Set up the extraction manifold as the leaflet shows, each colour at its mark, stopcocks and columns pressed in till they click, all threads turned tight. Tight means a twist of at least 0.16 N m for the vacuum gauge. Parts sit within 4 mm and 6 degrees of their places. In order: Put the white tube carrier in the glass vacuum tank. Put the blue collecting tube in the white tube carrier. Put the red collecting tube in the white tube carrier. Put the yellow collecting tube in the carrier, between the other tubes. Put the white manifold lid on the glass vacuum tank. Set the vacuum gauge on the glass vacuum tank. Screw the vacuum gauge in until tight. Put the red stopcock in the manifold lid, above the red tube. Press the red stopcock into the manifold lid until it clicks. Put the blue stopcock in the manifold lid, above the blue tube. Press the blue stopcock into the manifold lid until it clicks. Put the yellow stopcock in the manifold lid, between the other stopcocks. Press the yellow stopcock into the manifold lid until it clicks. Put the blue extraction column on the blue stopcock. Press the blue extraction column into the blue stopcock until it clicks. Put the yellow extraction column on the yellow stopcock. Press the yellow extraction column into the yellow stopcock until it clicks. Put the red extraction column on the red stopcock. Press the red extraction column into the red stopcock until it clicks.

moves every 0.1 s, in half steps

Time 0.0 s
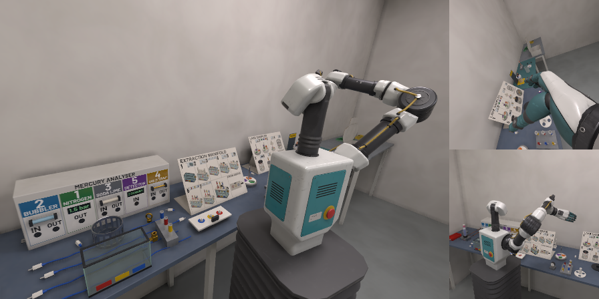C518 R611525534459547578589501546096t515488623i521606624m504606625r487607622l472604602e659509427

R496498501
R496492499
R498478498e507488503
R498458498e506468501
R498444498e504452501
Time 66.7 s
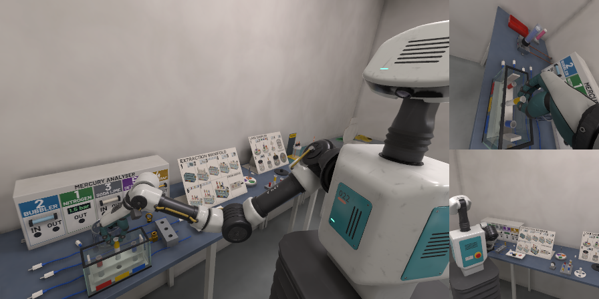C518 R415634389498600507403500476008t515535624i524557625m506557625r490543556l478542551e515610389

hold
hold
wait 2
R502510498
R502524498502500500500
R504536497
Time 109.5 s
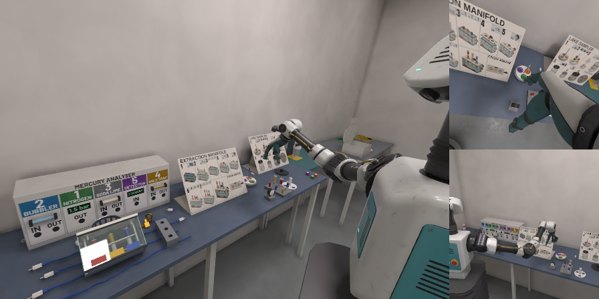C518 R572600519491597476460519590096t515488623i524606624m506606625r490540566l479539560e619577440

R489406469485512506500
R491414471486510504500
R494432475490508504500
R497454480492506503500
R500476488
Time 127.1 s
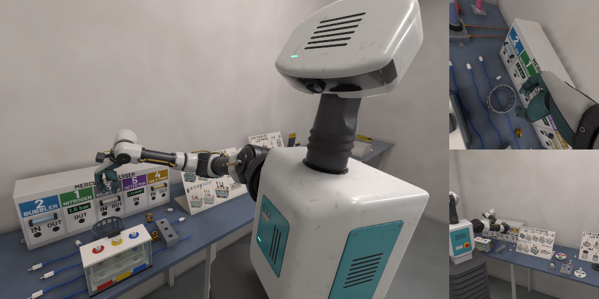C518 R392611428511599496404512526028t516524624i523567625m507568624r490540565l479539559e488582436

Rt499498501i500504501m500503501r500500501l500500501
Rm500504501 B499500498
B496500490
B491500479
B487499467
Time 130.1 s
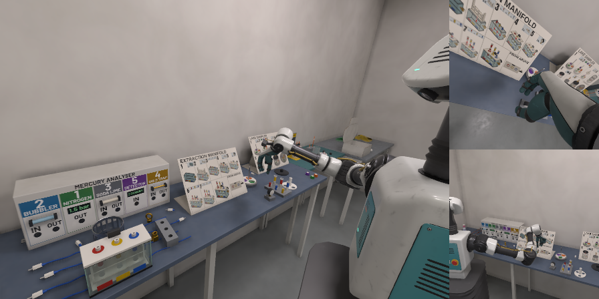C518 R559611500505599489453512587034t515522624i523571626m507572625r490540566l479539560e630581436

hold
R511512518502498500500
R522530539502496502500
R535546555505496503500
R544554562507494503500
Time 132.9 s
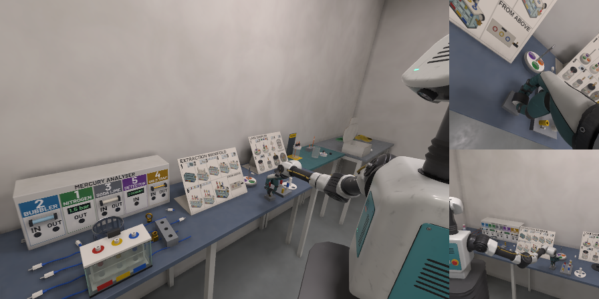C518 R580656527500600501439499579018t515530625i524561626m507563626r490540566l479539560e620594432

Rt501509498i499494498m500497499r500500499l500500499
Rt502518494i499491497m499495497r500500497l500500497
Rt503525491i498488496m499492495
Rt503523492r500500497l501501497
Ri498487496m500490496r500500497
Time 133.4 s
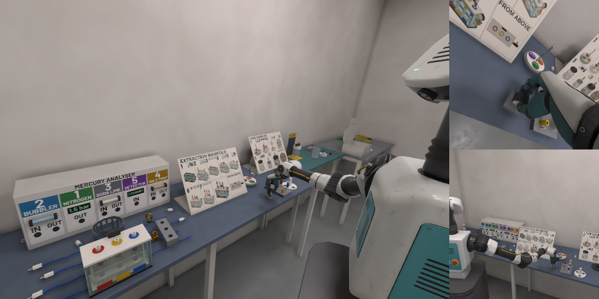C518 R580656527500600501439499579015t515532624i524561626m506562625r490540563l479540556e620594432

R499490496r500500497l501501498
R499482496r500500497l500500498
R501472496
R501464496r500501497l500500498
R501466496
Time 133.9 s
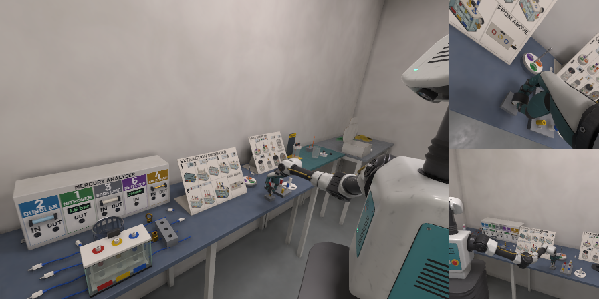C518 R580652527500600501439499579015t515531624i524560626m507562625r490540559l479540553e623593432

R499478496
Rr500501499l500501498
hold
hold
Rr499501499
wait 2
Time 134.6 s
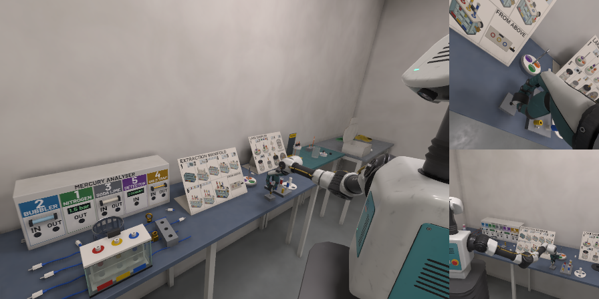C518 R580649527500600501439499579015t515531624i524560626m507562625r490542556l478541551e624592432

R488474490498502498500
R475454482495504495500
R454446465493506493500
R435452450491510491500
R430458442491512491500
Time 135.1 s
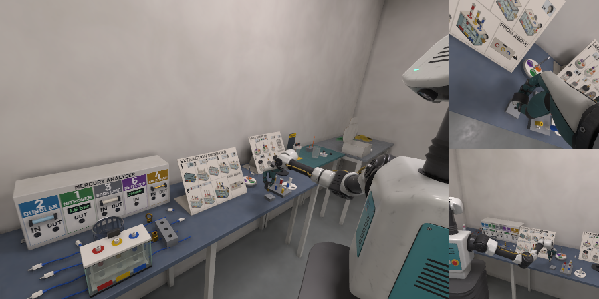C518 R572641520504600496443506582015t515531624i524560626m507562625r490542556l478541551e623592432

R437460445491510493500
R454470455493508495500
R469478469495506497500
R485486482
hold
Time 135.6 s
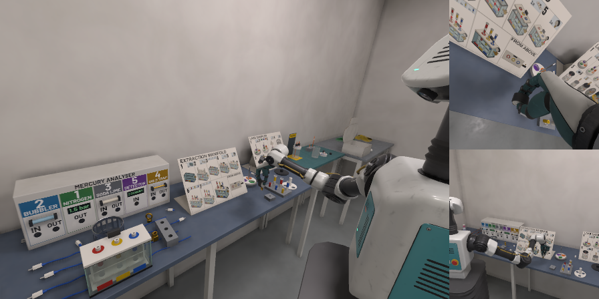C518 R561634511508599490449512585015t515531624i524560626m507562625r490542556l478541551e618596431

R501496496
hold
hold
R500496498500500498500 B500500503
B500500511
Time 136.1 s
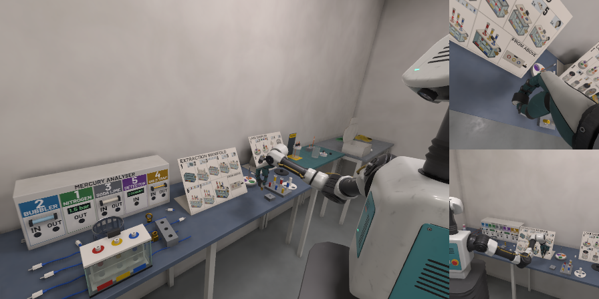C518 R560634510509599490448513585015t515531624i524560626m507562625r490542556l478541551e618596431

B500500523
Rt504522492r500501500 B500500536
B499501548
B499501557
B499501565
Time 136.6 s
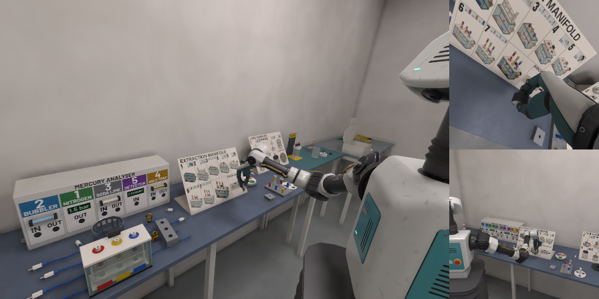C518 R529634503510599491435513575015t515532624i524560626m507562625r490543556l478541551e601596434

B500500571
B499500575
B499501577
B499501578
B499500575
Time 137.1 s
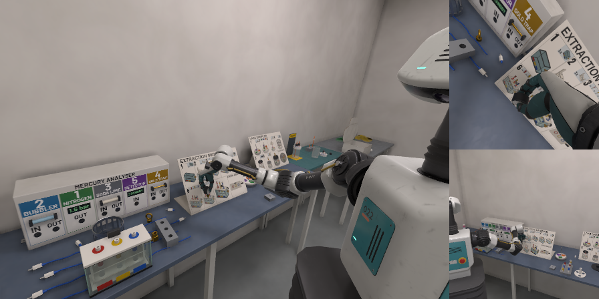C518 R480634480512599495417513554015t515532624i524560626m507562625r490543556l478541551e570596434

B499500570
B500501563
B500501557
B500500547
B499500535
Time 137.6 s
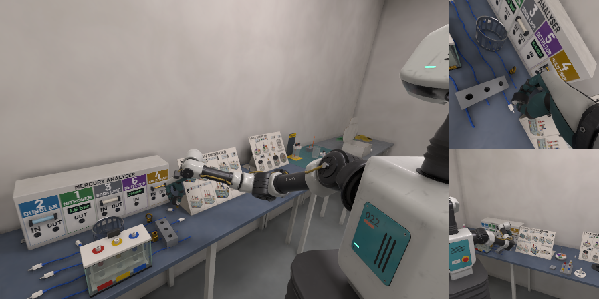C518 R449634454513599498407513535015t515532624i524560626m507562625r490543556l478541551e545596428

B499500523
B500500511
hold
hold
hold
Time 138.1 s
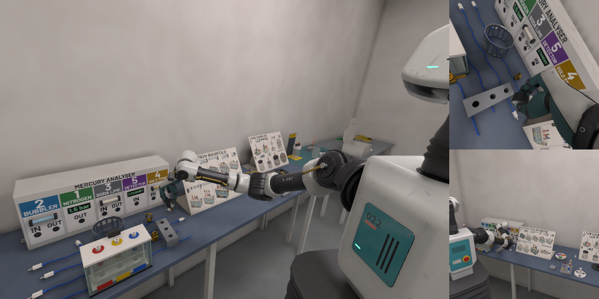C518 R446634450513599498406513532015t515532624i524560626m507562625r490543556l478541551e540596426

R493484471502514502500
R485470442505528503500
R481462422505536505500
R485462419505536505500
R491462418505538507500
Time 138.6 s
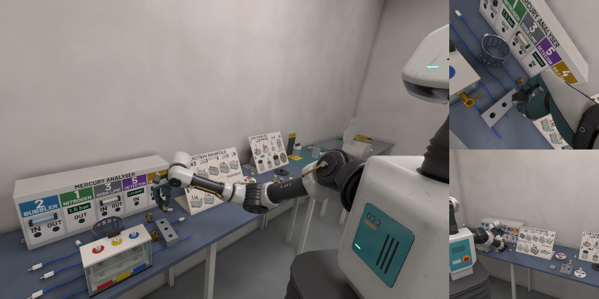C518 R442627435509600498417508556015t515532624i524560626m507562625r490543556l478541551e535603416

R496460422503538508500
R500462423503538508500
R502466425504536510500
R504486435503530508500
R506508448503524506500
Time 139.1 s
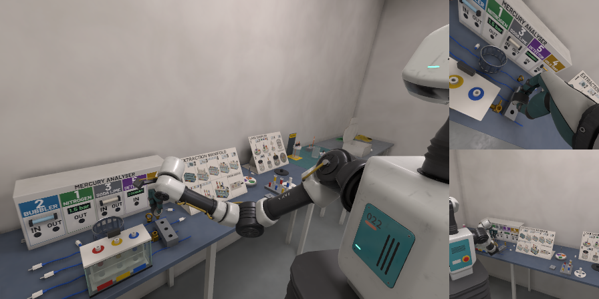C518 R441621416501600500438501579015t515532624i524560626m507562625r490543556l478541551e527611395

R505526471
R504532489500504500500
R502520500
hold
hold
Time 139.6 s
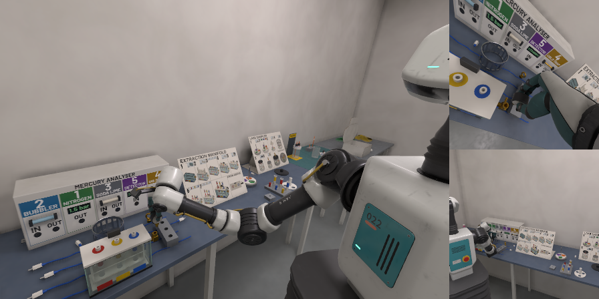C518 R442627414500600500441500581015t515532624i524560626m507562625r490543556l478541551e529614391

hold
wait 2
Rt505522493i497486495
hold
hold
R501500494
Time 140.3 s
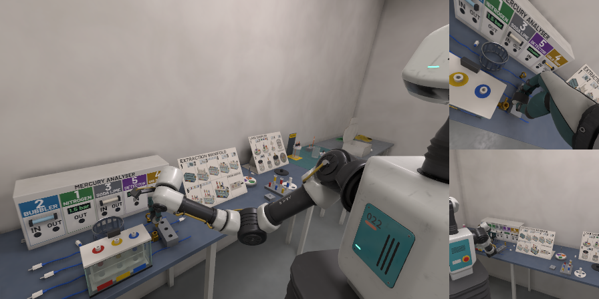C518 R442627414500600500441500581015t516531625i524561626m507561625r490543556l478541551e528614391

R500506488500502500500
R499508484t503522492m499492496
R499508484
R500510486502502500500
R502512489
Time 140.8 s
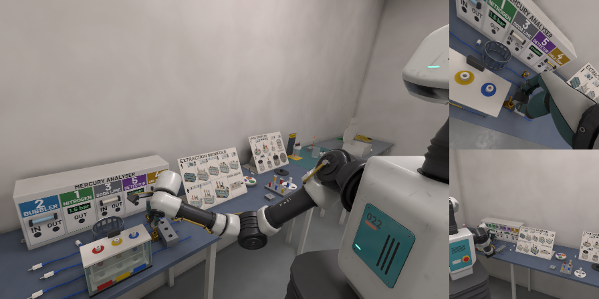C518 R441630411500600500442500582015t516531625i524561626m507561625r490543556l478541551e528615387

R501514496
R502514498
R504510497
Rt502522492m499492497
hold
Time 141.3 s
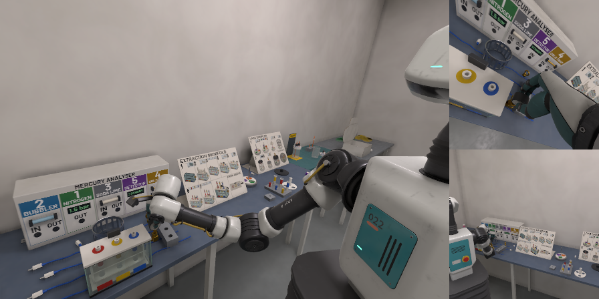C518 R441632410500600501443499582015t516531625i524560626m507561624r490543556l478541551e529616386

hold
hold
hold
hold
R504500499
R504492499
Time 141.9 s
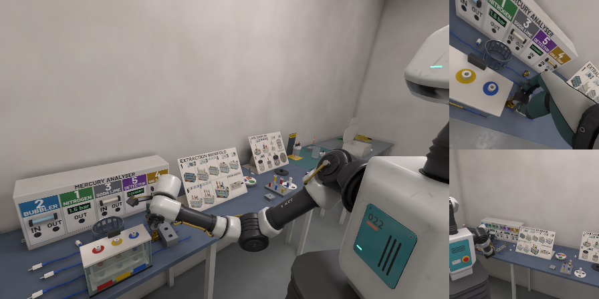C518 R441631411500600501443500582015t516531624i524561626m506561625r490543556l478541551e529616386

R502492502
R502494502
R504502501
R504510499
R504510497
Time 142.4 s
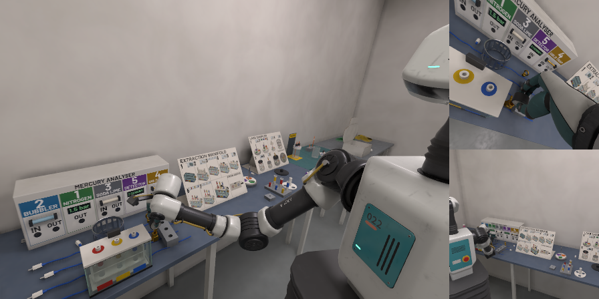C518 R441631411500600501443499582015t515531624i524560626m506561625r490543556l478541551e529616387

hold
Rt502522492
hold
hold
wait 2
R502500498
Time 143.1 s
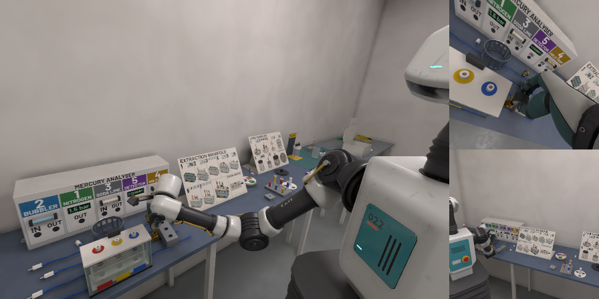C518 R441632411500600501443499582015t515531624i524560626m506561625r490543556l478541551e529616387

R502492498
R501490494
R500492490
R502502489
R503512493
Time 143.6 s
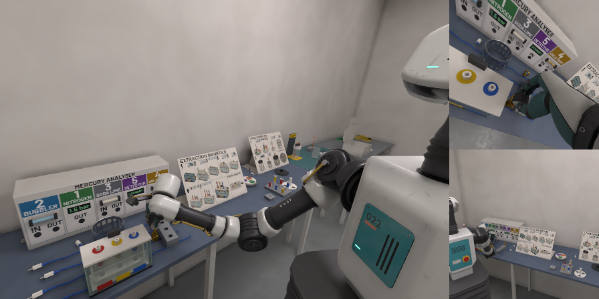C518 R441631410501600500443500582015t515531624i524560626m506562625r490543556l478541551e528616386

R504510497
hold
hold
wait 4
R502502498t504530487i497482492m499487493
R502506500500506500500t504534485i496480492m499485493
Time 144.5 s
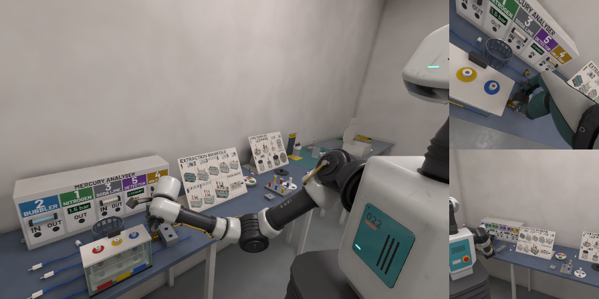C518 R441633410500600501443500582014t514532624i524560626m506561625r490543556l478541551e529616386

R502506500500542500500
R504506501500582500500
R504506501500604500500
R504506499500606498500
R506504499500606498500
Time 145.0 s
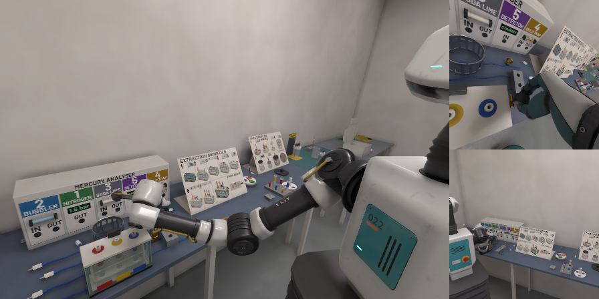C518 R441633410499600500505500600014t513532624i521560626m506561625r490543556l478541551e517608376

R506504499502602498500
R506504499502568498500
hold
R508504499500506500500
Rt508534484i499481492m500485493
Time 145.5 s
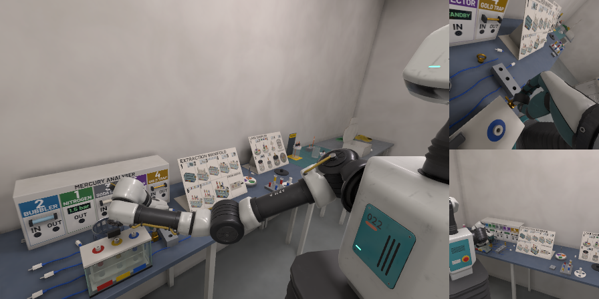C518 R441633410499600500551500586014t512532624i521559626m506561625r490543556l478541551e507597373

R506504499
Rt504520493i499489496m500492496
R504504499500498498500t499502500i499499500m499499500
R504504501500490498500t499498500i499502500m499502500
R504504499500476500500t499497500i499504500m499504500
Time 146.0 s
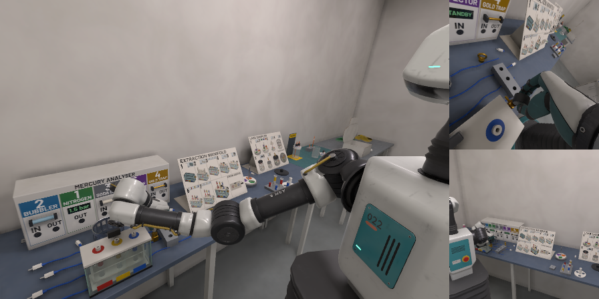C518 R441634411500600500547500588019t513528625i522561626m506562625r490543556l478541551e507597373

R504500499500462500500t500493499i499510499m500510500r500499502l500499501
R504496499500454500500t502482499i500520499m500518500r500498503l500499503
R502494500500450500500t502485500i501516500m501514501r500497504l501498506
R502496498500450500500t502492500i502509500m501508500r500499506
R502496498502450502500l500500502
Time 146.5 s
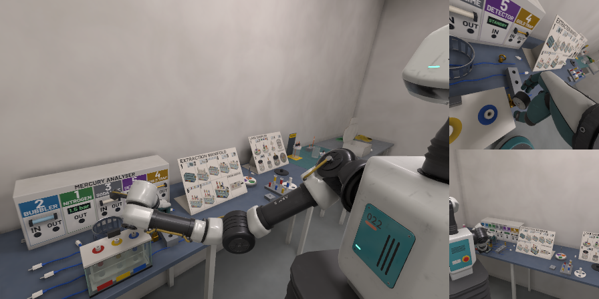C518 R441634411500600500507500600053t515513624i523580625m506580625r490540562l479539557e516607375

R502496500500450502500r500500504l500500502
R502496500500444500500
R502496498500434500500r500500502
R502498498500420500500l501500502
R502498498500404500500
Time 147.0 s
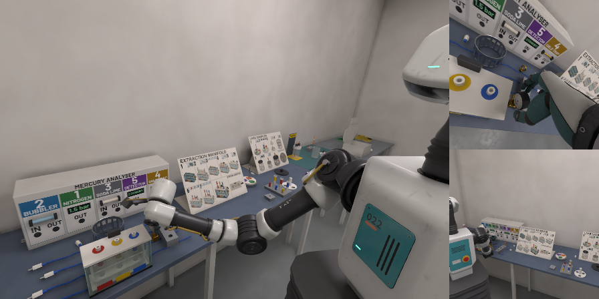C518 R441634411500600500448500586053t515513624i523580625m507581625r490540566l479539559e527616383

R502496498500394500500
R502496498500388500500
R502496498498388500500
R501496496498388500500
R501494496498398500500t500506500i500495500m500495500
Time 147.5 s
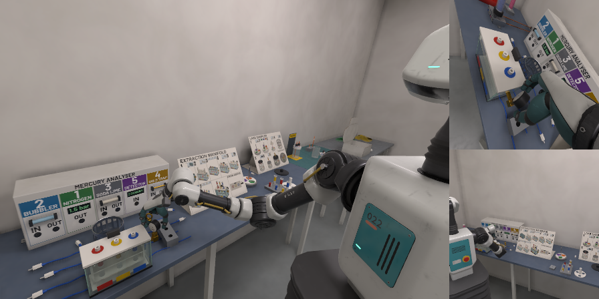C518 R441634411500600501400500504051t515513624i522578625m507580625r490540566l479539560e541612408

R499496494498414500500i501496500
R499498494498432500500i501496500m500495500
R499498496498440500500t500504500i501497500m500495500
R501498496498442500500t500503500i501497500m500495500
R502496498498444500500t500503500i500497500m500495500
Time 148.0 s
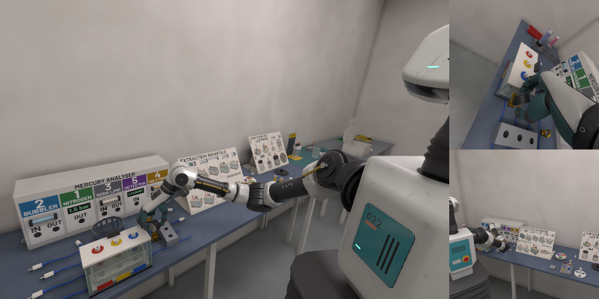C518 R441634410500600500415500447036t515520624i524570625m506572625r490540566l479539560e539603418

R502496500500446500500t500504500i500497500m500495500
R502496498500450500500i500497500m500495500
R503496495500452500500t500504500i500497500m500495500
R504496497500454500500t500504500i500497500m500495500
R504496497500460500500t500504500i500497500m500495500
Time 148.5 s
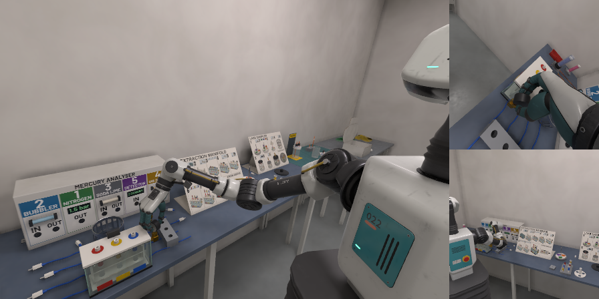C518 R441634410500600500446500416024t515526624i524566625m507564625r490540566l479539560e529599415

R502496498500470500500t500504500i500497500m500499500
R502496500502482500500t500504500i500502501m500501500
R504496499502492500500t500504500
R504498497500516500500t500504500
R502498500500554500500t499500500i500499500m500499500
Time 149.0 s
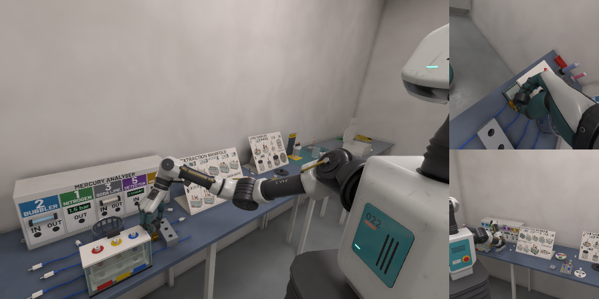C518 R441635410500600500448500415021t515530624i524567626m507565625r490540566l479539560e526597413

R502496500500584500500t501511497i499492498m499494498r500500499l500500499
R504494497500594502500t503524491i498486496m499487495r500500497l500500497
R502496498500594502500t504532485i498484494m499482491
R502496498500596500500t504531486m499482491r500500497l501500497
R500494498500600500500i498485494m499481491r500500497
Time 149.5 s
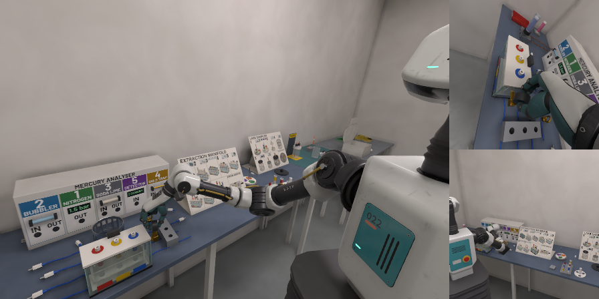C518 R441635410501600500402501482014t515533624i523561624m506564625r490540562l479539556e541606417

R500494498500604502500l501501498
R500494500500610502500t504531486i498486495m499482492r500500497l500500498
R500494500502612500500l500500498
R500494500502614498500r500501497l500500498
R500494500502614498500
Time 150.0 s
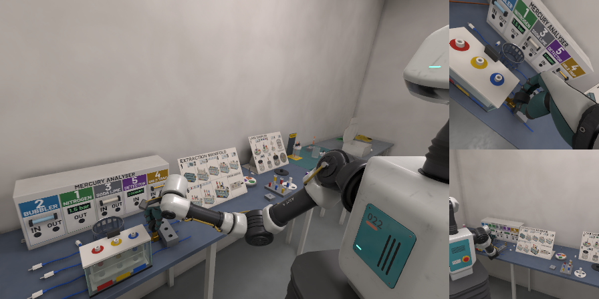C518 R441635410500600499430500571014t516532624i523561625m505562625r490541558l479540553e535617393

R500494500502614500500
R502494502502612500500t503532485m500484492r500501498l500501499
R502494502502614500500
R502494502502612498500
R502494502500608498500r499501499l500501499
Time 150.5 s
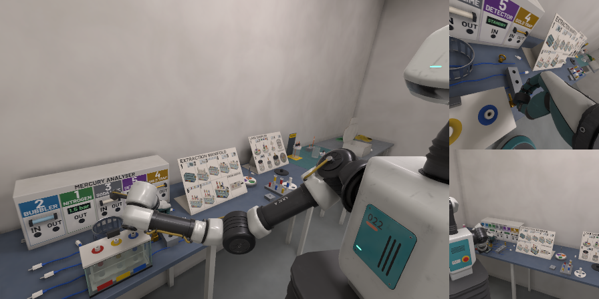C518 R441635410499600500522500598014t515532624i523560624m506562625r490542556l478541551e516607375

R504494501500590498500
R506492501502552498500
hold
hold
R504494501t503528488i498489496m500486493
R504494501500496498500t501512496i499495498m500494497
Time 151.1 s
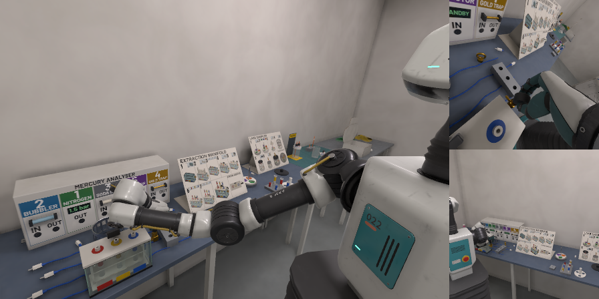C518 R441635410500600501551500586014t515532624i523560624m506562625r489542556l478542551e507597373

R504494501500478498500t500499500i500501500m500501500
R502494502500462498500t500498500i501503500m499503500
R504494499500452498500t500497499i500505500m500506500
R504496497500448498500t500487499i500515500m500514500r500500503l500499503
R504496497500448500500t500482499i500516501m501515500r500499504
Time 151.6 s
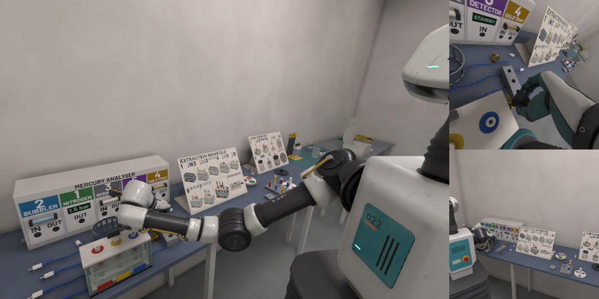C518 R441634411500600501517499599036t515521624i523572625m506573625r490542558l478541552e515607375

R502496498498450500500t500486500r501497504l501498506
R502496498500448500500t500495500r500499505
R502498498500446500500t500501501i500502500r500500504l500500503
R502498498500438500500r500500504l500500502
R502496498500426500500r500500502
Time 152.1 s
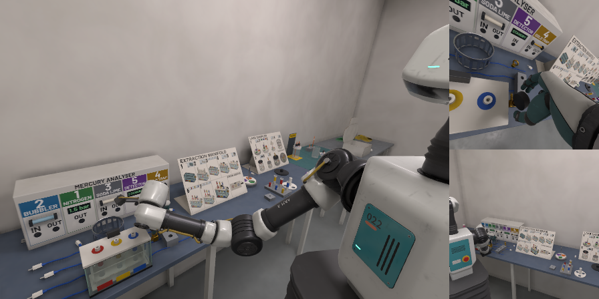C518 R441634411500600500473500596052t515513624i523580625m506580625r490541564l478540558e523614380

R502496498500410500500r500500502l501500501
R502496498500398500500l501500501
R502496498498392500500
R502496498498388500500
R501496496498388500500
